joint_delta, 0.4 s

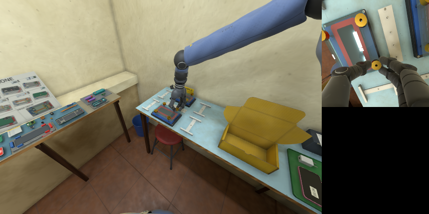R joints 123 16 -130 105 -54 23 -133, 746 -36 67, 0 0 -100, 62 -79 0, 18, tips 0 -21 176, 15 19 178, -15 19 178. Torso joints 556. Base. Camera 141 7 581, 76 10 -64, 12 -99 0

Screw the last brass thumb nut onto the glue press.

R463522556491438480935485t500509497i500495498m500493498 B500500500
